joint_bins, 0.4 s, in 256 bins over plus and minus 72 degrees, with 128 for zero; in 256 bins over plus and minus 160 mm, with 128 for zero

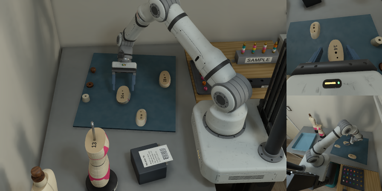R joints 50 56 89 32 73 25, 456 -303 61, 7 70 -71, 99 -11 0, 78. Torso joints 538. Base. Camera 404 871 1153, -2 -72 -70, -100 4 0

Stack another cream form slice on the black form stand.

128 134 125 129 125 126 181 128 128 128 128
